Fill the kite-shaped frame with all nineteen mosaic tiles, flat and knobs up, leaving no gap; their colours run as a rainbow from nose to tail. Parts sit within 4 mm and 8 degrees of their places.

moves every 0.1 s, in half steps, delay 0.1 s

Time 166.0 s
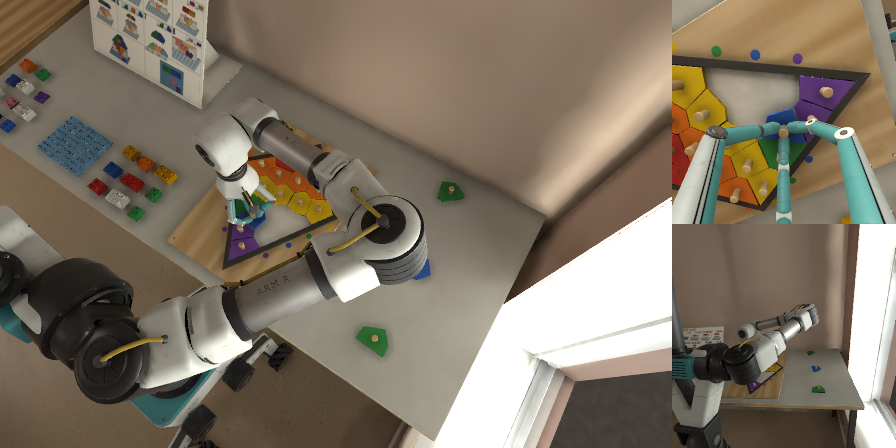C567 R445725355499600500400499500009t500488699i510505699m491505699e513632300

R496512501e499506502
R494510500e499502502
R496506499
hold
hold
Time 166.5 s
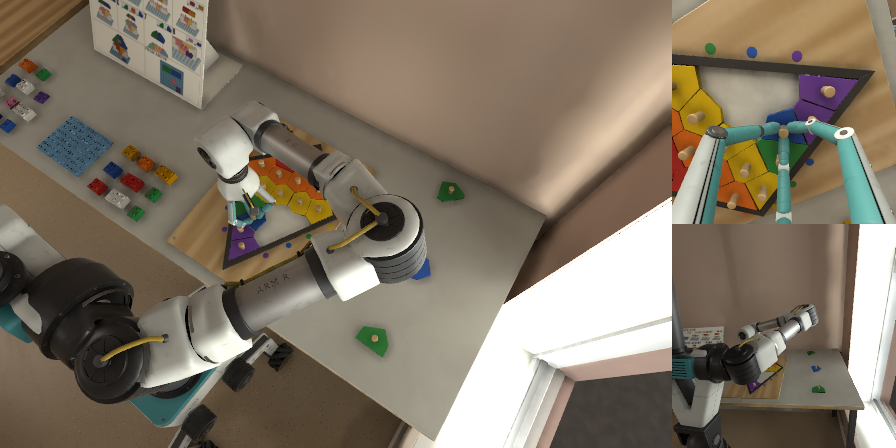C567 R445727355499600500400499500009t500488699i509505699m490505699e512632301

R496500499
R494502498t500504499i494497497m507496497
Rt500501499i498499499m502499499
Rt500499500i501500500m500501500
Rt500499500i501501500m499501500
Rt500498500i502501500m498501500
R498498499t500498500i502502500m498501500
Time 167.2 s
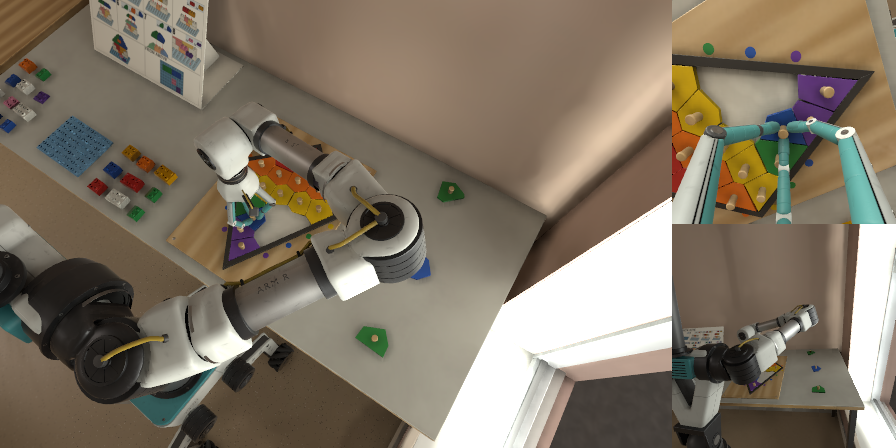C567 R445728355499600500400499500013t500486699i511506699m489506699e512633301

Rt500497500i503502500m497502500
Ri503502500m497502500
R498494499
R498482499
R498466499
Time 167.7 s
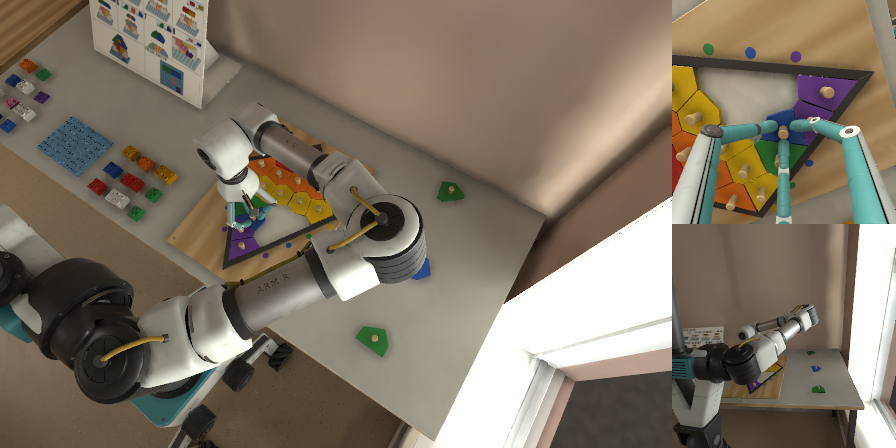C567 R445727354499600500400499500020t500483699i514508699m485508699e512632301

R505456497
R515456494
R536460487
R562466479
R595474469
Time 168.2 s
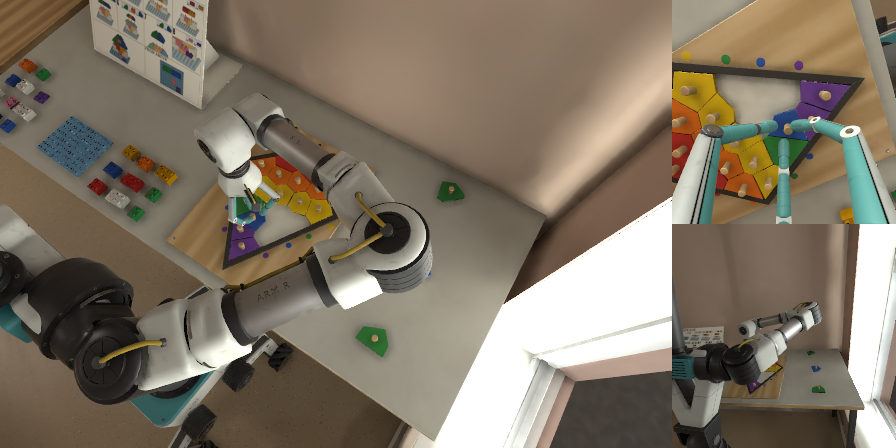C567 R451719353499600500400499500021t500483699i514508699m485508699e515629293

R621482460e531512369
R640490452e524514358
R650496449501500498500
R654496448
R656498449
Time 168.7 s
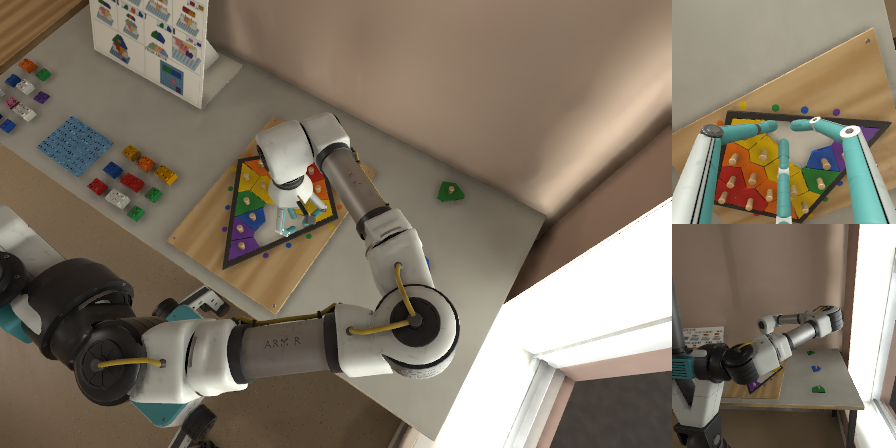C567 R480717343498600500400498500021t500483699i514508699m485508699e520633264

R656498449499500497500
R656498449e491522406
R657496447e488518416
R656496449e488512435
R652498450
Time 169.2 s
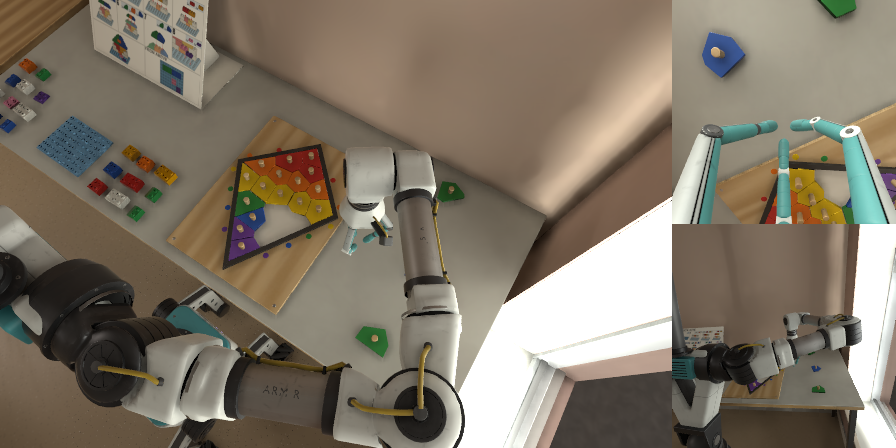C567 R514717332498600500400498500021t500483699i514508699m485508699e518637243

R642502453499500496500
R623512459
R597520467
R566528478
R540528486
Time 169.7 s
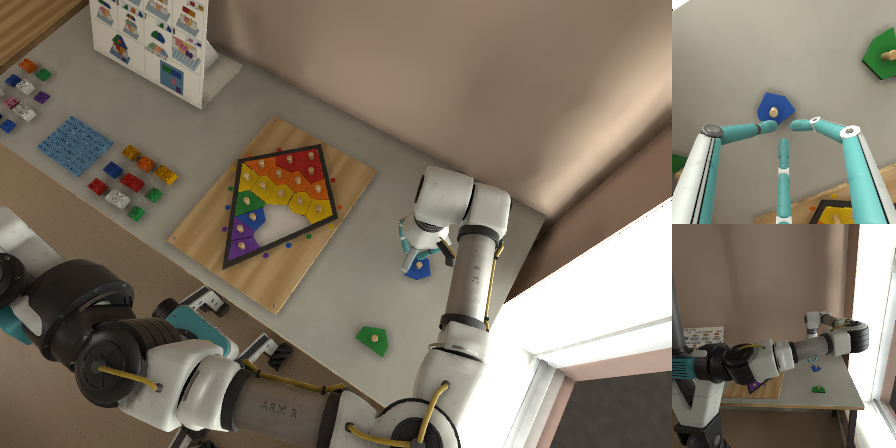C567 R540720324499600500400499500021t500483699i514508699m485508699e517640238

R520520492
hold
hold
hold
hold
R495508503
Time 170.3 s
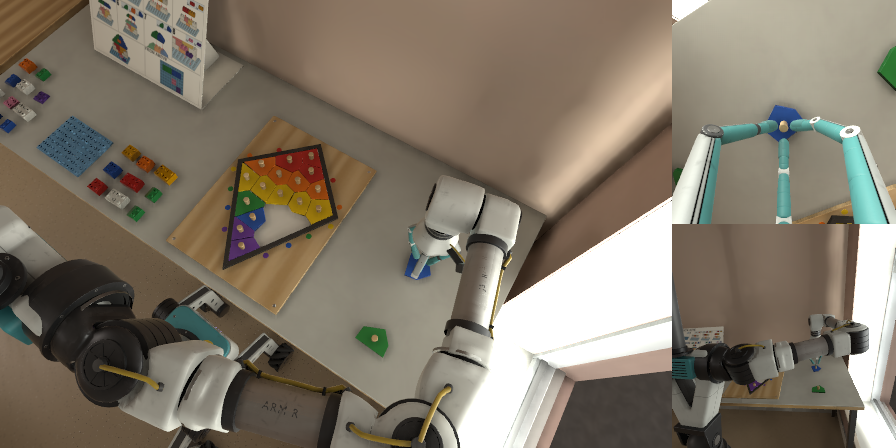C567 R543723323500600500400500500021t500483699i514508699m485508699e517641238

R495518503
R495528503
R497530501t500501500i499499500m502499500
R497522501t500503500i497498500m504498500
Rm504498500
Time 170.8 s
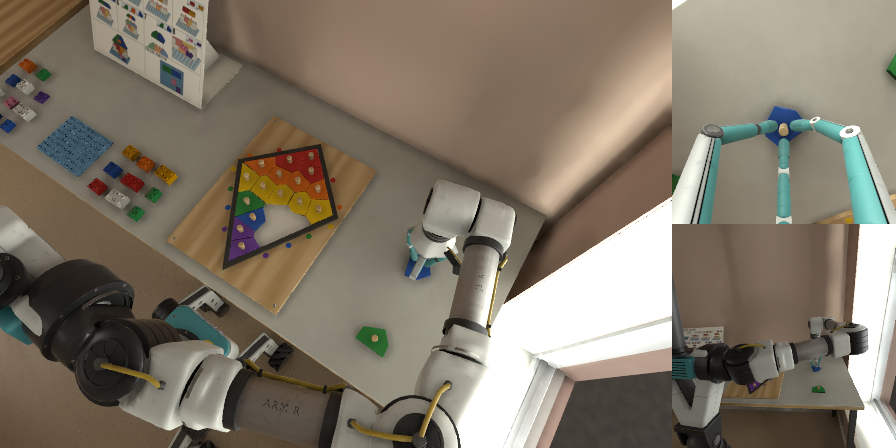C567 R543729323500600500400500500018t500484699i513507699m487507699e517642239

Rt500503500i497498500m504498500
Rt500503500i497498500m504498500
Rt500503500i497498500m504498500
Rt500499500i499500500m501499499
Rt500503499i494497498m506496497
R496494499t500506498i492496497m509495496
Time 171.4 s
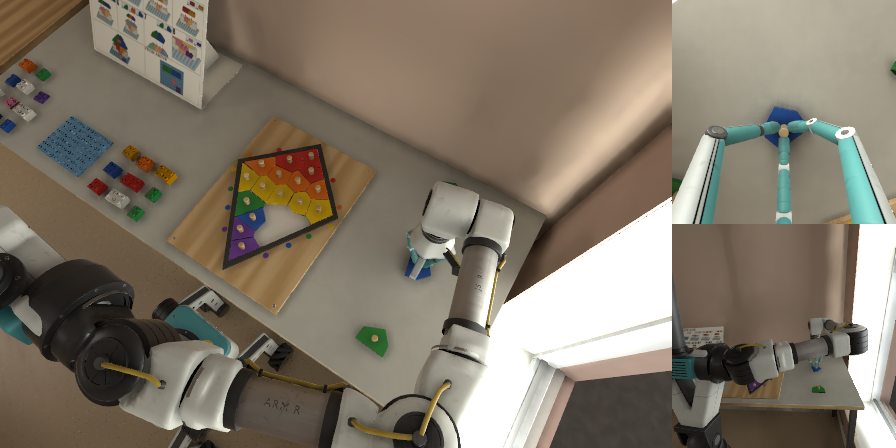C567 R543729324500600500400500500011t500487699i511506699m490505699e517643239

R496482499m508496497
R496464501t500506498
R491448501500496500500i493495497
R480440504500488500500
R460442508500472500500m508495497e497482495
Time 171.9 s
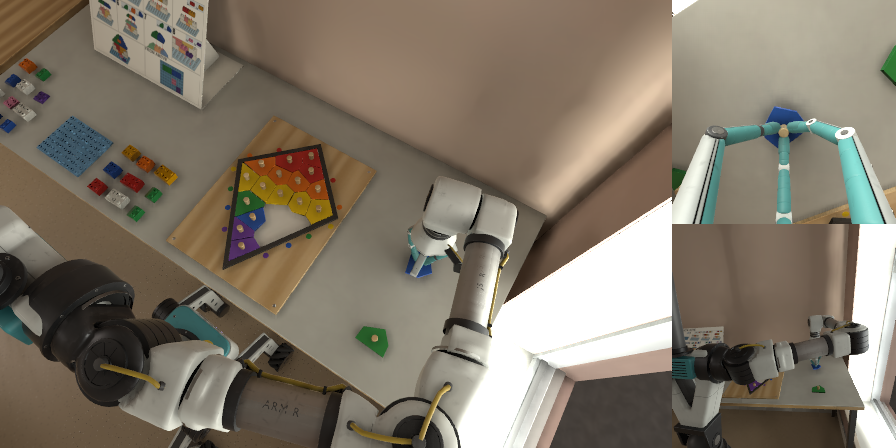C567 R541722324500600500400500498009t500488699i510505699m491505699e517641238

R438448515500454500500
R408462522500432500500
R385474529498414499500
R367484531498400499500
R360492533500394500500
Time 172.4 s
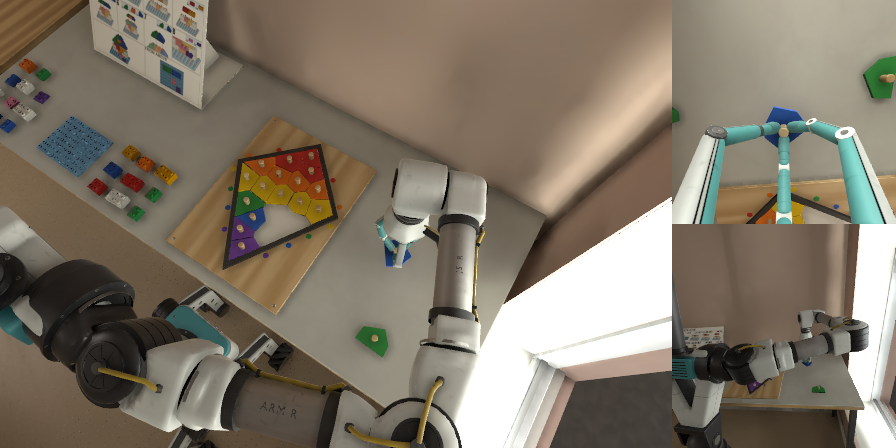C567 R523715329501600500414501450009t500488699i510505699m491505699e517638240

R358496535499392502500e508486539
R358498535499392502500
R355498536499392502500
R355498536499392502500
R356498534499392502500e507486585
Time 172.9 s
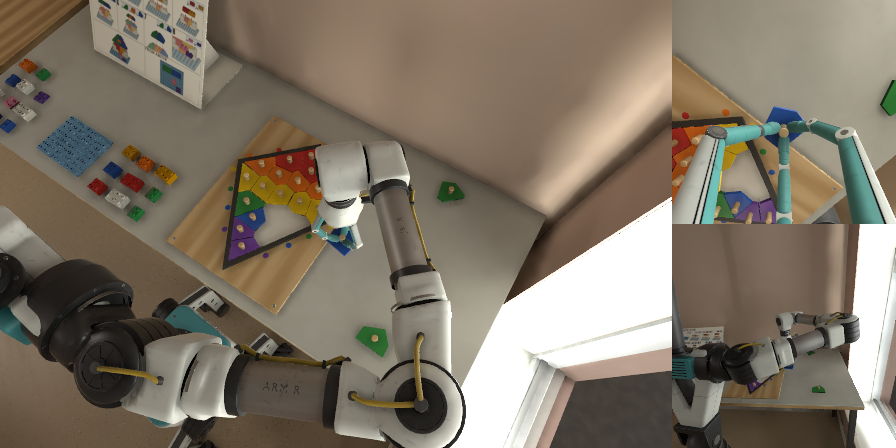C567 R492715336501600500477500403009t500488699i510505699m491505699e519635252

R358498535499392502500e505482592
R360500533499392502500e499482603
R365502531500398500500e494486608
R382508526499412502500i492496497m507495498e490494600
R404514523501428503500e490502579
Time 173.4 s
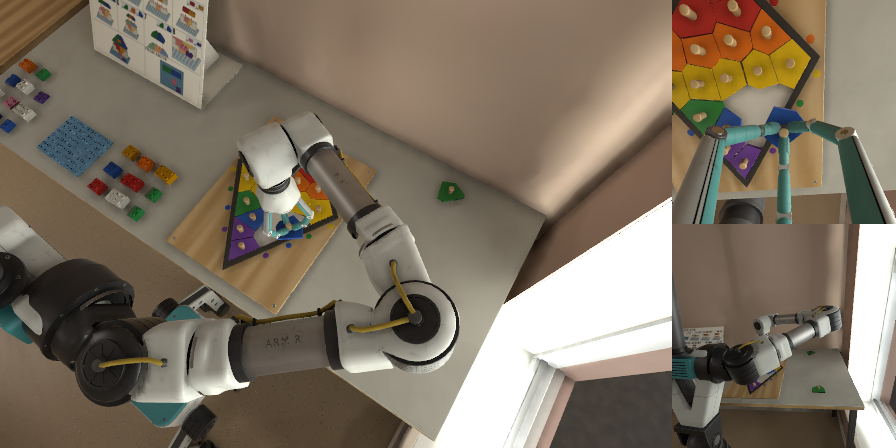C567 R464715343501600500551499414009t500488699i510505699m491505699e519631276

R434524516501450503500
R459532509502470501500
R480538504500486500500
R490538499500494500500
R496528499
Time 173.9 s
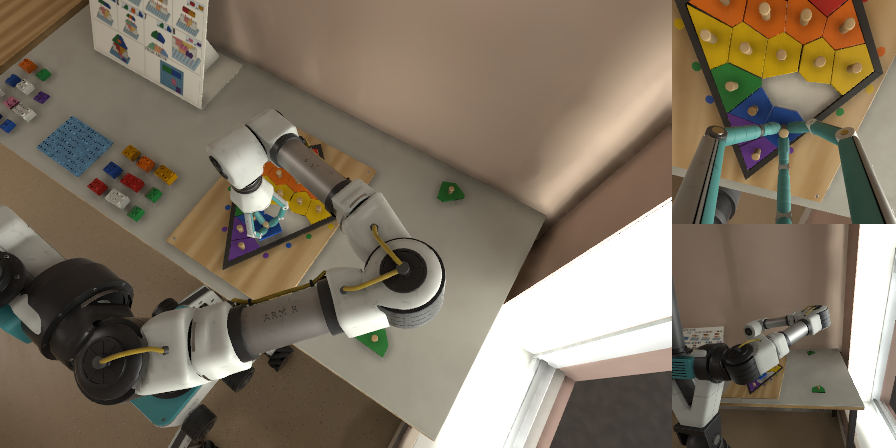C567 R455722346501600500570499429009t500488699i510506699m491505700e517633286

hold
hold
Ri493494497
hold
hold
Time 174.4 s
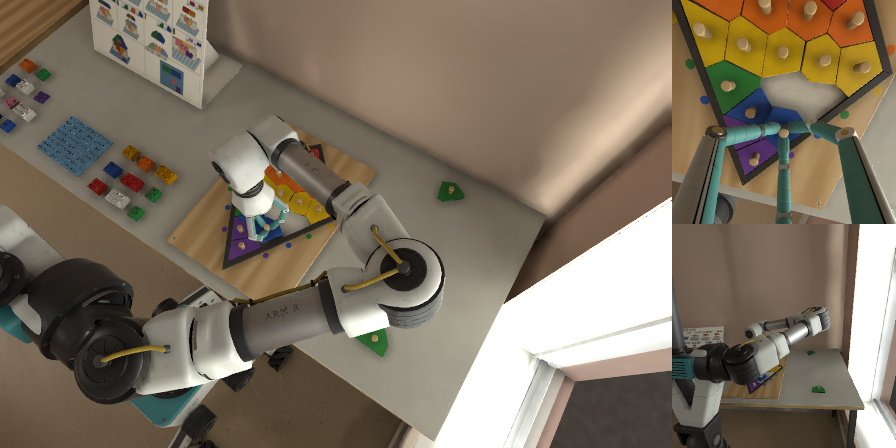C567 R455724346500600500571500429009t500488699i510505699m491505700e517634286

R498498499497498501500
R499498497495496503500
R499500497495496503500
R499502497
R498506499
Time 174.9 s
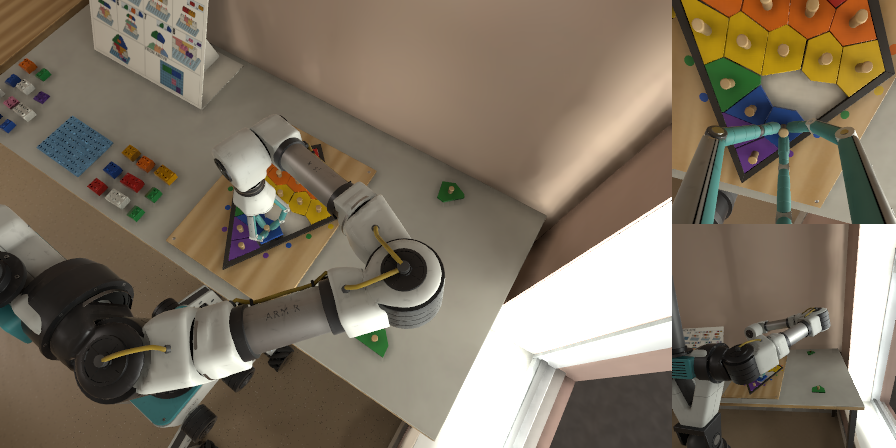C567 R455725345499600498572499430009t500488699i510505699m491505700e518635286

R498510499
R496512499
R493510496
R493506496
R495502496
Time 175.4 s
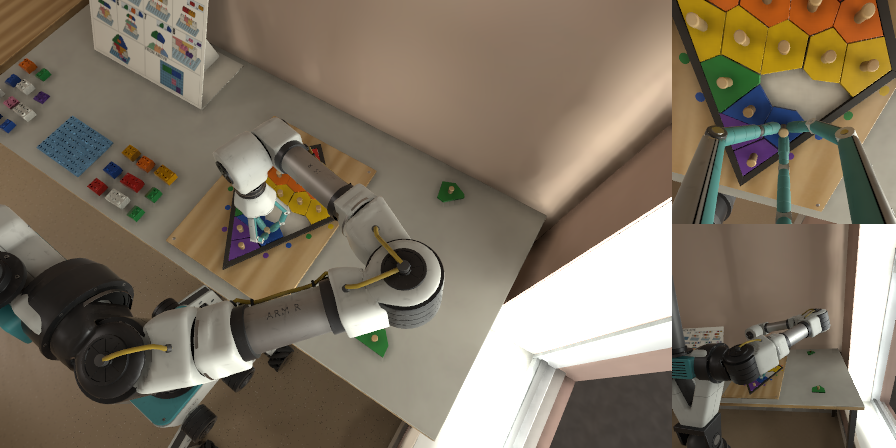C567 R454727345499600498572499430009t500488699i510505699m491505700e518636286

hold
hold
R499498497500502500500
R499496496500504500500t500504499i494497498m505497498
Rt500501499i498499499m502499499
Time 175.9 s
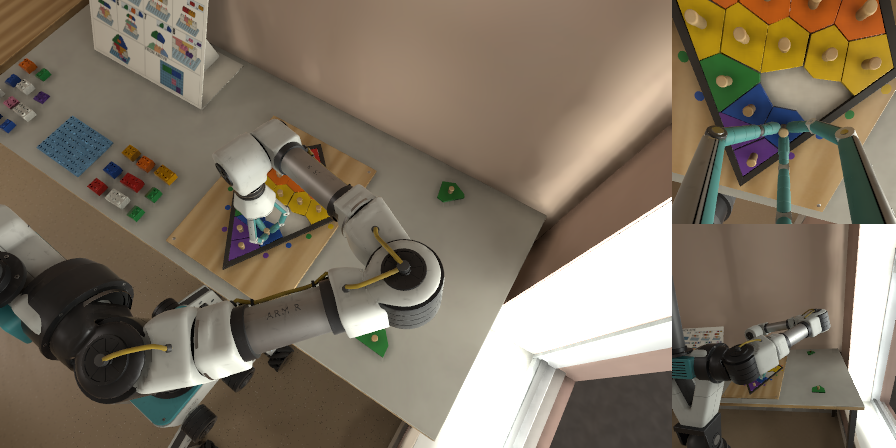C567 R454727344499600498571499430009t500488699i510505699m491505700e518637286

Rt500499500i501500500m499500500
Rt500499500i501500500m499501500
Rt500498500i502501500m498501500
Rt500498500i502501500m498501500
Rt500497500i503502500m498501500
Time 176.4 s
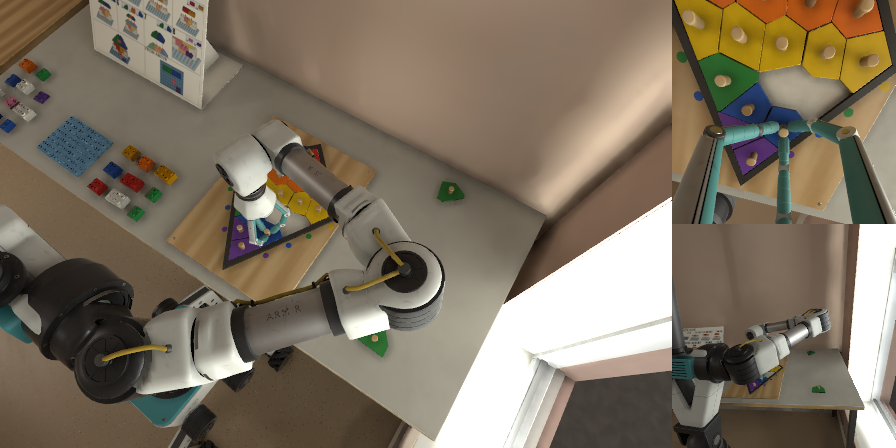C567 R454727344499600498571499429015t500485699i512506699m489506700e518636286

Rt500498500m496503500
R496496501i502502500
R496482501
R498466499501502498500t500500501
R506456502501506498500
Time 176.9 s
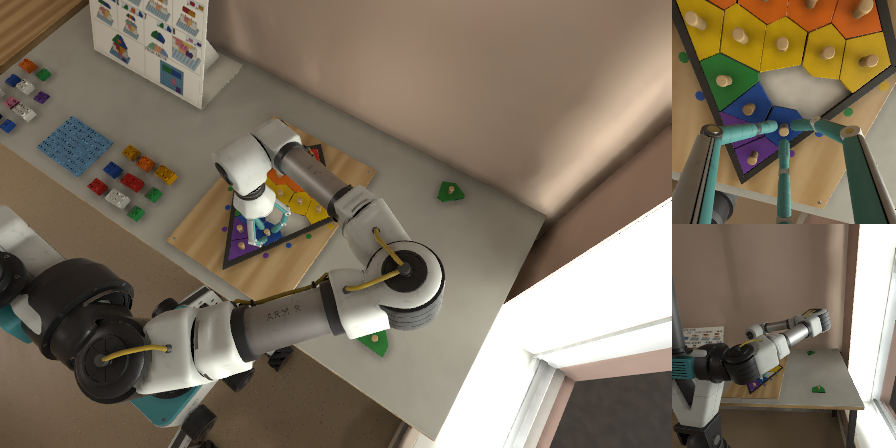C567 R454725344499600498570499429022t500483699i515508699m485509700e518635286

R516456503500510500500e502480475
R539464511500522500500e503482465
R564472515500538500500
R595478524501556498500
R621486530501572498500
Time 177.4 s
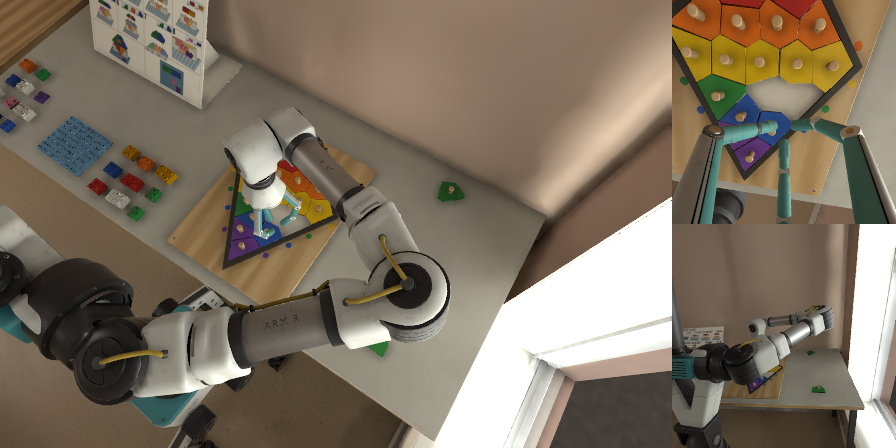C567 R465718347499600498555499416022t500483700i515508699m485509700e519632278

R642492535503582497500
R652496536503588497500
R657496536503590497500e503508465
R656496538503590497500e502502475
R656496538506590496500
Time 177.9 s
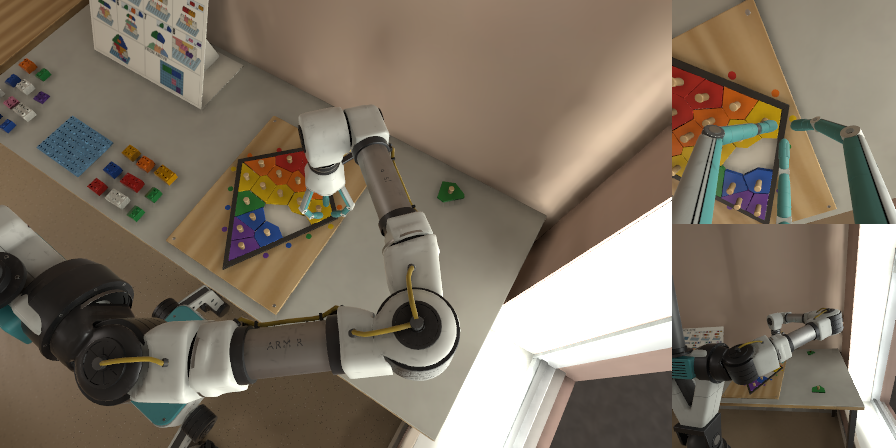C567 R497717354499600500494500400022t500483700i515508699m485509700e520634269

R656496538506590496500
R656498538506592496500
R656498538505592497500
R656498539507590498500
R656496538507590498500
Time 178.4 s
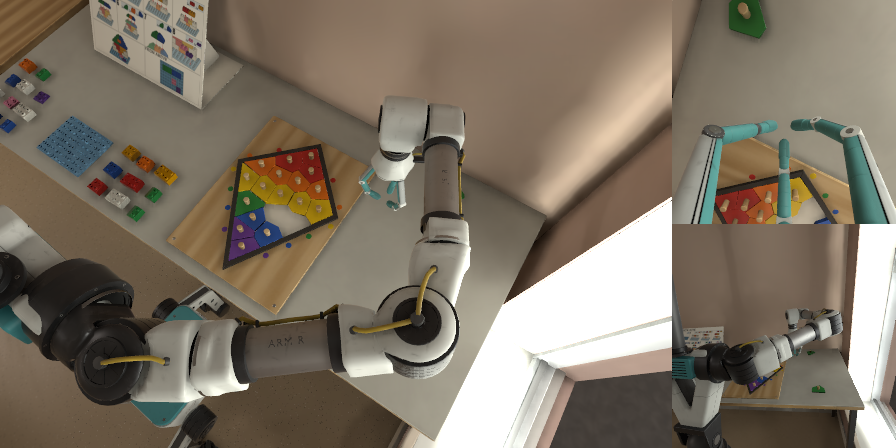C567 R531717363501600503432503427022t500483700i515508699m485509700e520636272

R652498538508588496500e494508561
R644502536507584498500
R623510531508572496500
R599520525505558497500
R566528516503540497500
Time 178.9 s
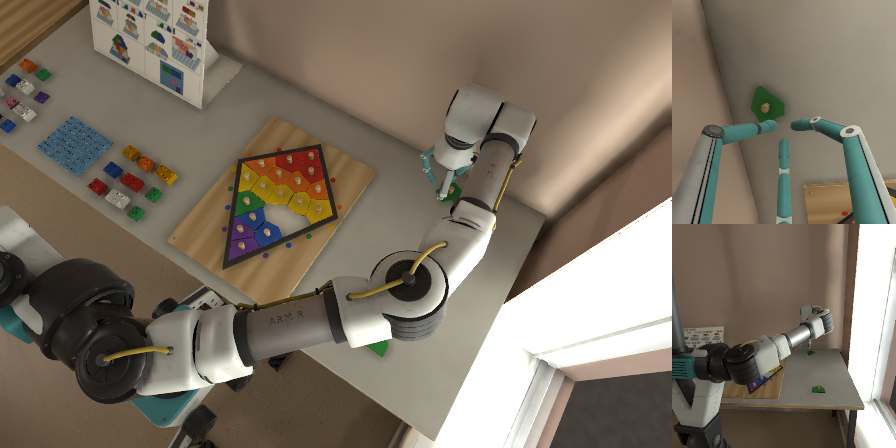C567 R561719370504600506403505476022t500483700i515508699m485509700e518639285

R539528511503526497500
R517520506
hold
hold
hold
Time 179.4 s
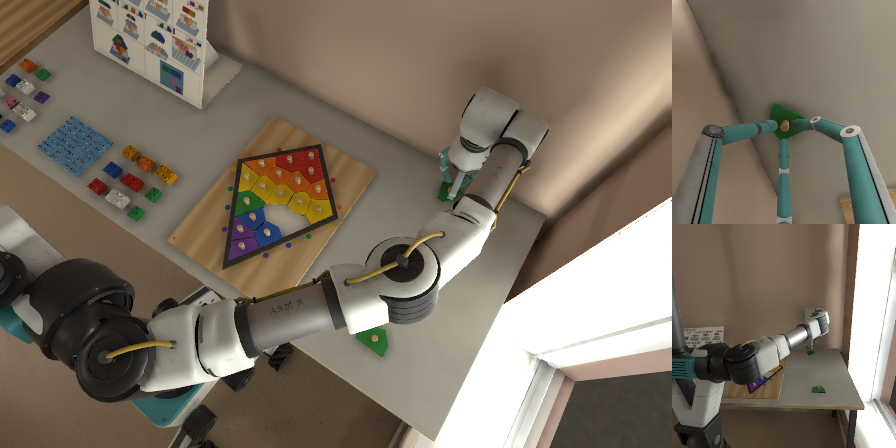C567 R567723372505600507401506488022t500483700i515508699m485509700e517641289

hold
R496496499
hold
hold
R494494498
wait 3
